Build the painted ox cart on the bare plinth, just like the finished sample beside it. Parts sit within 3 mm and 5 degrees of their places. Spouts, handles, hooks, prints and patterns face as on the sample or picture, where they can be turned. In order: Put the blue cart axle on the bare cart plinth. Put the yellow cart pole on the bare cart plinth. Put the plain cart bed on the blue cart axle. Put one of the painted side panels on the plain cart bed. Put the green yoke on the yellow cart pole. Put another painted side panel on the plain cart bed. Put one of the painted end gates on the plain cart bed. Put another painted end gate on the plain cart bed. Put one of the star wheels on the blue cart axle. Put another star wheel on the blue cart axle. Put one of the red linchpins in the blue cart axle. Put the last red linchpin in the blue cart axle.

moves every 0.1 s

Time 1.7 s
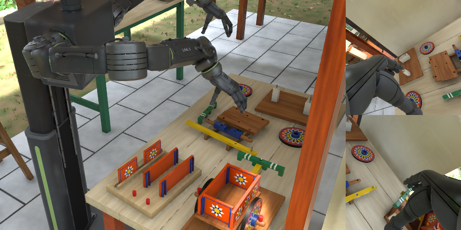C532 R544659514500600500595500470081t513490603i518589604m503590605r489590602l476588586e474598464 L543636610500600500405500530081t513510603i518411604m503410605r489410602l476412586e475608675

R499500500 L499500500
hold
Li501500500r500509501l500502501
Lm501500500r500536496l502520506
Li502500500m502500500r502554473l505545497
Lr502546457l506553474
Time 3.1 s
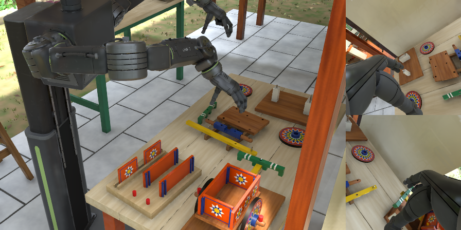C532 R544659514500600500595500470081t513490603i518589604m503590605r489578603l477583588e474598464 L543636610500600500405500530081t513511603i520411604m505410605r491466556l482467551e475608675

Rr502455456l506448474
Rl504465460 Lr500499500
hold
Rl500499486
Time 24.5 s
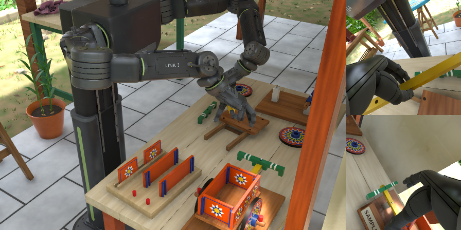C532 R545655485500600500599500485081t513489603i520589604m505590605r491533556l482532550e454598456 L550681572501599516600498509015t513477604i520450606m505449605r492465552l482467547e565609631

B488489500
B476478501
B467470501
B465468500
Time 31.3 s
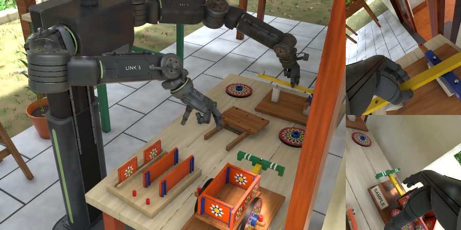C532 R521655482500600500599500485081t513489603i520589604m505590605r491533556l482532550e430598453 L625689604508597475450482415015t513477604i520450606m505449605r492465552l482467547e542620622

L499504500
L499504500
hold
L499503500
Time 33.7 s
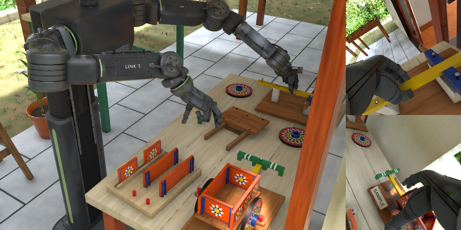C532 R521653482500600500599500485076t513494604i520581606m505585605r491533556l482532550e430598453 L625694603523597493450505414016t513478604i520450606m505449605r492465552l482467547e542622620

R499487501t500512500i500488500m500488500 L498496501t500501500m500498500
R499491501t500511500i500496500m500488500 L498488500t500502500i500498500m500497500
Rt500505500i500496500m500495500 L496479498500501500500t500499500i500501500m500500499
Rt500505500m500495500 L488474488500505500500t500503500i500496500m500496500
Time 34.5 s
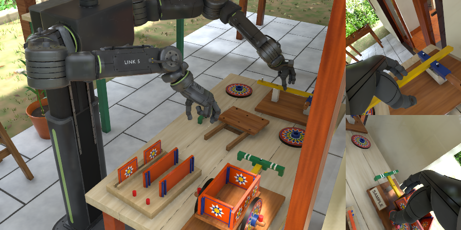C532 R521650482500600500599500485049t513509604i520570606m505570605r491534555l482532550e430596453 L614683592522597488436505423047t512492604i520432606m505432605r492465554l482467548e541614629

L455489452498520501500r500500501l500500501
L454490451498520501500
L454490452498520502500r500501501l501500501
L454490452498520502500e500490497
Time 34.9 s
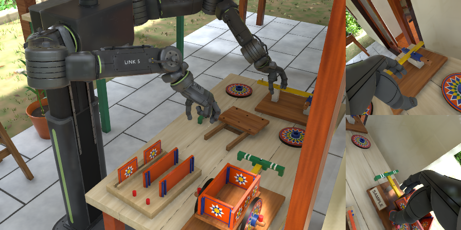C532 R521650482500600500599500485049t513509604i520570606m505570605r491534555l482532550e430596453 L599679576517597482421503439050t512492604i520429606m505430605r492466555l482467550e540610632

L455489452498520502500
L455489451498520501500
L455490451498521501500
L454490451498521502500e503494484
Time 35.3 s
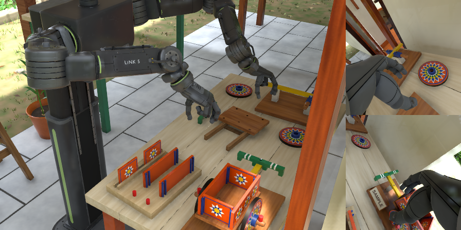C532 R521650482500600500599500485049t513508604i520570606m505570605r491534555l482532550e430596453 L584676559512597477409501459050t512492604i520429606m505430605r492466555l482467550e540607629

L455490452498520502500e503492481
L455490452498520502500e503491478
L455490452498520501500e503493477
L455489452498520501500e502492473
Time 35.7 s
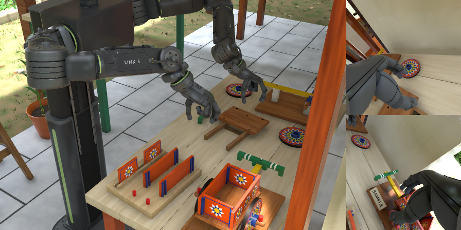C532 R521650482500600500599500485049t513508604i520570606m505570605r491534555l482532550e430596453 L569672543504596473402499481050t512492604i520429606m505430605r492466555l482467550e541604623

L455489452498520501500
L455490452498520501500
L455490452498520501500
L456490453498519501500e499494466
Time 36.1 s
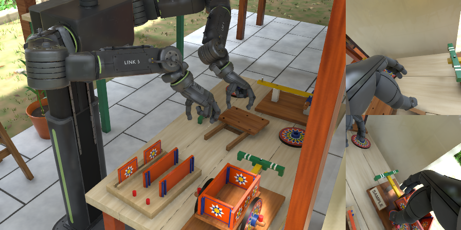C532 R521650482500600500599500485049t513508604i520570606m505570605r491534555l482532550e430596453 L554668527497596472400498504050t512492604i520429606m505430605r492466555l482467550e542603613

L459491456499518501500e498493467
L467492464499515501500e497493472
L475494474499511501500
L485497485499507501500
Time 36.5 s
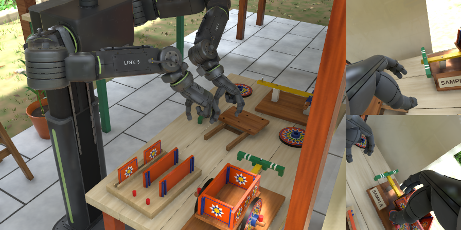C532 R521650482500600500599500485049t513508604i520570606m505570605r491534555l482532550e430596453 L544666515492596472402497520050t512492604i520429606m505430605r492466555l482467550e541600603

hold
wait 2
L499500501
hold
B500502500
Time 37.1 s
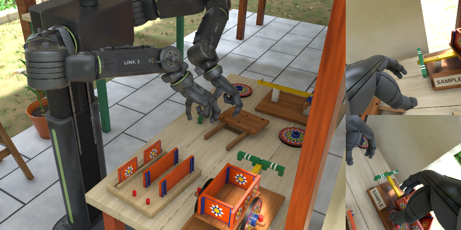C532 R521650482500600500599500485049t513508604i520570606m505570605r491534555l482532550e430596453 L542665514490595472403497522050t512492604i520429606m505430605r492466555l482467550e541600602

B500507500
B500516500
B500524500
B500532500
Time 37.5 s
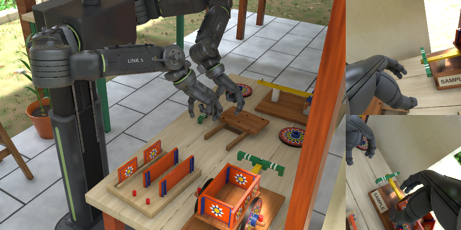C532 R524650486500600501599500485049t513508604i520570606m505570605r491534555l482532550e433596458 L545665519491595472403497522050t512492604i520429606m505430605r492466555l482467550e544600607

B500539500
B500546500
B500552500
B500558499
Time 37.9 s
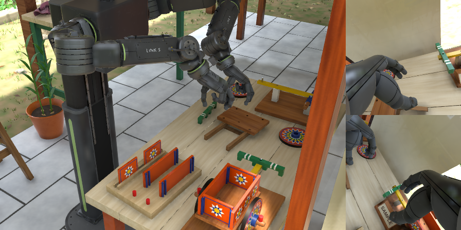C532 R535650502500600501599500485049t513508604i520570606m505570605r491534555l482532550e444596474 L556665535491595472403497522050t512492604i520429606m505430605r492466555l482467550e555600623

B500562499
B499565500
B499567500
B500568500
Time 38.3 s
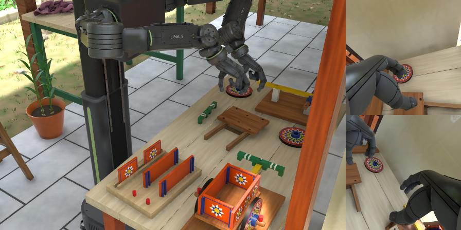C532 R550650526500600500599500485049t513508604i520570606m505570605r491534555l482532550e459596497 L572665558490595472403497522050t512492604i520429606m505430605r492466555l482467550e570600646

B500569500
B500568500
B500566499
B500563500
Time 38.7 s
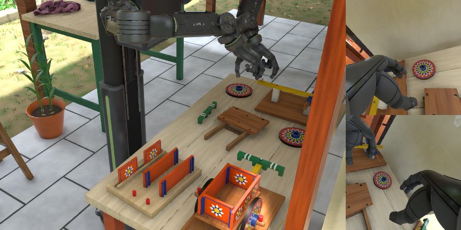C532 R567650550500600500599500485049t513508604i520570606m505570605r491534555l482532550e475596522 L588665583490595471403497522050t512492604i520429606m505430605r492466555l482467550e587600671

B499560500
B499556500
B500550500
B500543500
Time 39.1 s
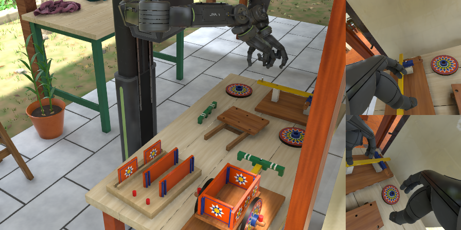C532 R580650571500600500599500485049t513508604i520570606m505570605r491534555l482532550e489596542 L601665603490595471403497522050t512492604i520429606m505430605r492466555l482467550e600600691

B500536500
B500529499
B500521500
B500513500
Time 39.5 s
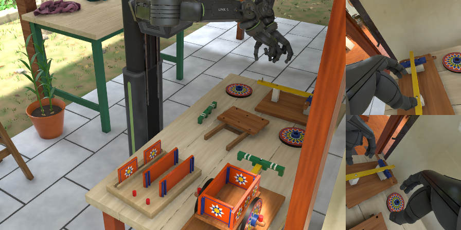C532 R587650582500600500599500484049t513508604i520570606m505570605r491534555l482532550e496596553 L609665614490595471403497522050t512492604i520429606m505430605r492466555l482467550e607600702

hold
hold
R497502498 L497502498
R492509495502504499500 L492507493500503500500
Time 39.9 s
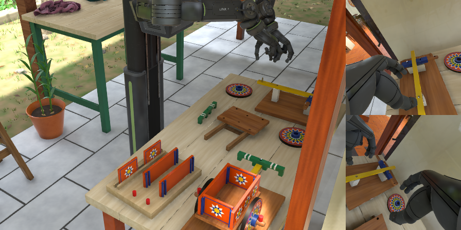C532 R587650582500600500599500484049t513508604i520570606m505570605r491534555l482532550e496596554 L609665614490595472403497522050t512492604i520429606m505430605r492466555l482467550e608600702

R486519491504508498500 L486515486499506500500
R478531483507514497500 L476524475499510501500
R471541476509518497500 L469531466499513501500e496519466
R467546473510520496500 L464536461499516501500e493521461
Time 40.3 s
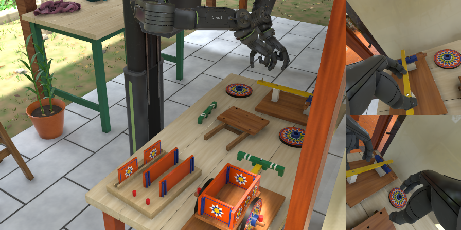C532 R582658577503600507596499472049t513508604i520570606m505570605r491534555l482532550e489602551 L603672607487595472405496532050t512492604i520429606m505430605r492466555l482467550e607605695

R465549472510521496500 L463538460498517500500e491523461
R464549472510521496500 L462538460498517501500
R464550472510522496500 L462538460498516501500
R464550472511522496500e463525499 L465539462498515501500e489522475
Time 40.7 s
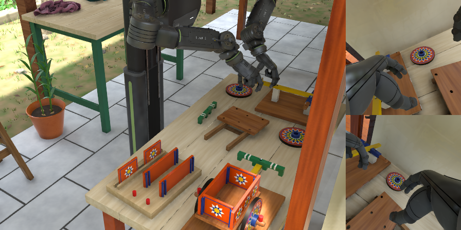C532 R571674568511598517586499449049t513508604i520570606m505570605r491534555l482532550e476612548 L590684594481595474413496549050t512492604i520429606m505430605r492466555l482467550e604613682

R465550473511522496500e467524501 L469540467498513500500e483530467
R468549476510519496500e472521502 L478537477498509500500e486529477
R472548480508516497500e479520503 L487531487e490523485
R480542486505511498500e489517502 L494521495e494515493
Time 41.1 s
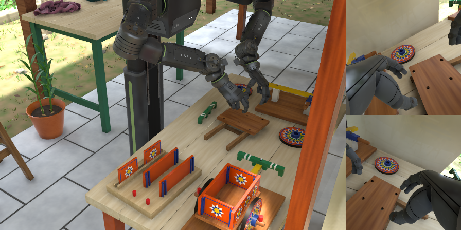C532 R560691559520595525572503431049t513508604i520570606m505570605r491534555l482532550e466620548 L582697585477594475420496559050t512492604i520429606m505430605r492466555l482467550e599622673

R489534493e498514501 L499511500499501500500e498508499
R495521497501503499500 L499504501
hold
hold
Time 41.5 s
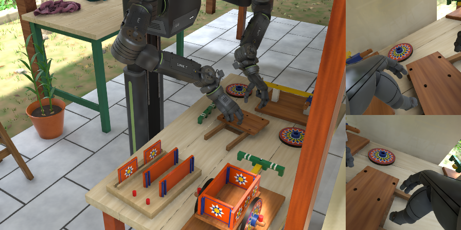C532 R557699557523594526568504427049t513508604i520570606m505570605r491534555l482532550e465623549 L581699584477594475420497560050t512492604i520429606m505430605r492466555l482467550e598624673

hold
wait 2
R500500502
R501500502 L501500502
R501500502
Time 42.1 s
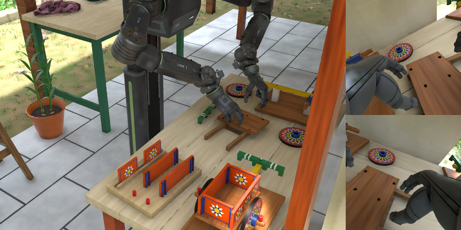C532 R557699557523594526568504427049t513508604i520570606m505570605r491534555l482532550e465624549 L582699584477594475420497560050t512492604i520429606m505430605r492466555l482467550e598624673

R501500502
hold
hold
hold
R500508502 L500508501
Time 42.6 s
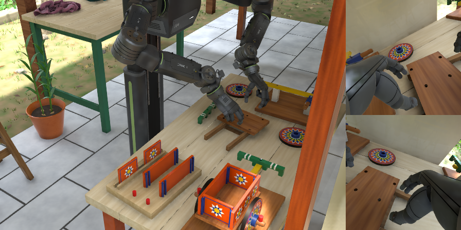C532 R558699558523594526568504427049t513508604i520570606m505570605r491534555l482532550e466624549 L582699584477594475420497560050t512492604i520429606m505430605r492466555l482467550e598624673

R500516502499500501500 L500516502
R501523502 L500523502
R501524502 L500525502
R500523501500501500500 L499523501e496522502
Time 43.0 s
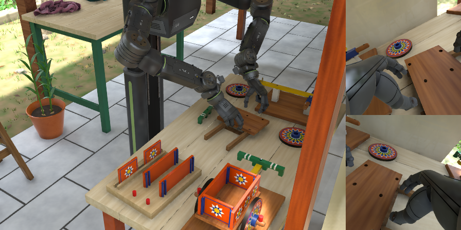C532 R558706558522594526568504427049t513508604i520570606m505570605r491534555l482532550e468627549 L582706585477594475420496560050t512492604i520429606m505430605r492466555l482467550e598629673

R500519502 L499520501500500500500e496522502
R501513503 L497513499
R503506505 L496507497
R504503506 L495502496
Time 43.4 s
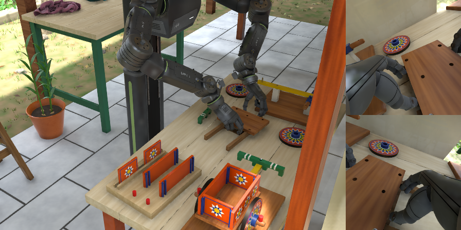C532 R559710559523594526568504426049t513508604i520570606m505570605r491534555l482532550e470629549 L581710584477594475420496560050t512492604i520429606m505430605r492466555l482467550e596634673

R503501505 L496501497
R503500505i501501500 L496501497
R503500505 L496501497i501500499
R503500505t501499500 Lt502500500
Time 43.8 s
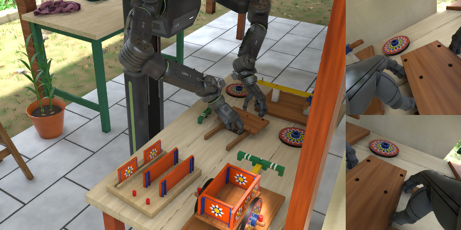C532 R559710559523594525567504426049t511509604i518571605m505570605r491534555l482532550e471630549 L581710583477594475420496559050t510492604i518429605m505430605r492466555l482467550e596635672

hold
Rt503498500 Lt504500500i502501500
hold
Lt505500501i503501501
Rt504498500i503499500
R502496504i504499500 L496496499t506499501
R502489504t505497501e502493499 L496489499i504501500
